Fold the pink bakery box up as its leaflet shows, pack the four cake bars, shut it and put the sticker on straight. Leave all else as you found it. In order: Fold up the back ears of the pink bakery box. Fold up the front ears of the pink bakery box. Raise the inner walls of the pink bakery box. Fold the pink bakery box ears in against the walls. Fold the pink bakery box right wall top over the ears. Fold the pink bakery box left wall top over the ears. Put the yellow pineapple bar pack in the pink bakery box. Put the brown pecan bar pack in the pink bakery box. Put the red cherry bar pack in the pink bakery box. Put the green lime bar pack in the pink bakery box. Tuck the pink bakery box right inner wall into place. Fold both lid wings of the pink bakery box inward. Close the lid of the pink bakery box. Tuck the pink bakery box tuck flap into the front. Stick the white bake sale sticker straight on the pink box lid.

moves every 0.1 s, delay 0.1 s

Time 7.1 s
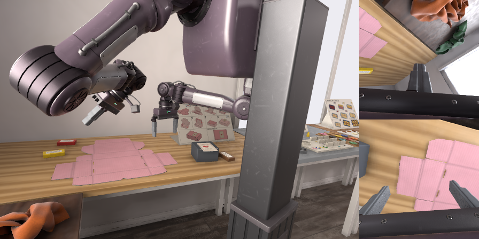C514 R486577490501600500424501435110e569532455 L425547414432570480479455414000e453507338

B515455543
B517448549
B518445552
B518447550
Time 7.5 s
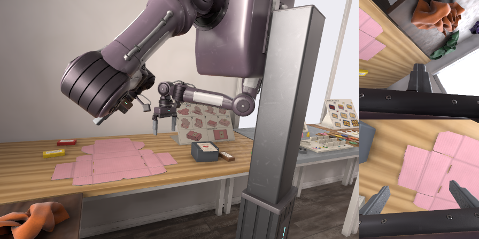C514 R486577501500600500433500426110e572532478 L436547418435570470491454412000e475508345

B516454544
B512464535
B507477524
B503490510
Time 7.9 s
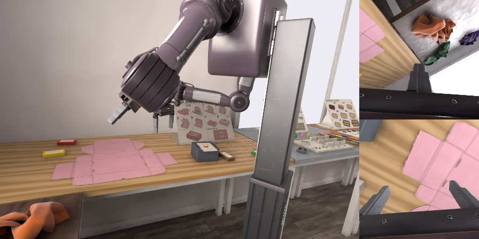C514 R483578511500600500443500418110e572532496 L444547421439570462502454411000e490507352

hold
hold
hold
hold
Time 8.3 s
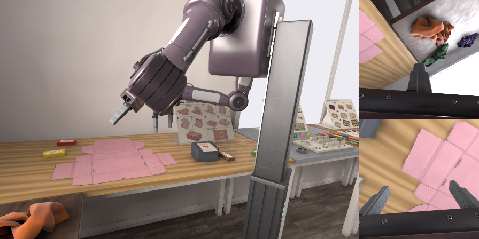C514 R482577509500600500444500417110e572532496 L445547420440570462503454411000e490507352

hold
hold
hold
hold
